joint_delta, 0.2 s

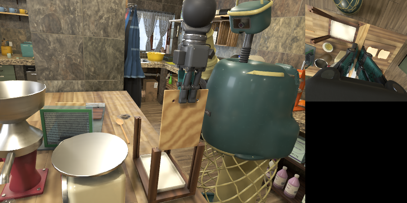R joints 152 -13 62 84 -20 -73 63, 511 352 393, 0 0 -100, -7 100 0, 5. Torso joints 651. Base. Camera 744 831 557, -25 -91 -34, -97 24 8

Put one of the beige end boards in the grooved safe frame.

R490493493521493531506495 B500500500
